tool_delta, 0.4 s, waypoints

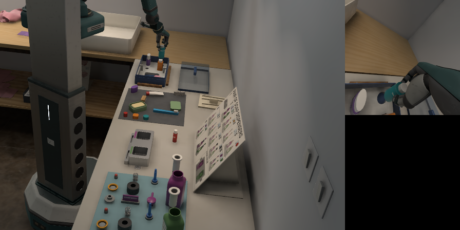R 22 892 2292, 0 100 0, 70 0 71, 19, tips 14 24 125, 15 69 126, 6 45 63. Base. Camera 1026, 5 51 86, 100 -10 0

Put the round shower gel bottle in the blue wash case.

R502501546500500500485t501514497i503486497m500500500 B500500500
